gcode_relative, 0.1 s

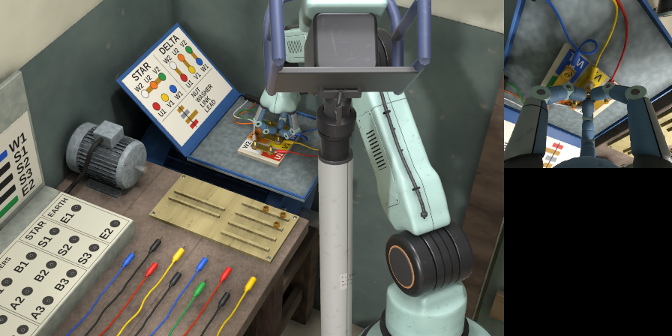R 558 31 45, 1 0 -100, -76 65 0, 7, tips 0 -11 132, 11 6 132, -10 6 132. Base. Camera -847 685 1344, 68 -28 -67, -37 -93 2

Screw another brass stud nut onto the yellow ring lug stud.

G91 G1 X0.0 Y0.0 Z-2.1 A0.0 B0.0 C0.0 S0.0
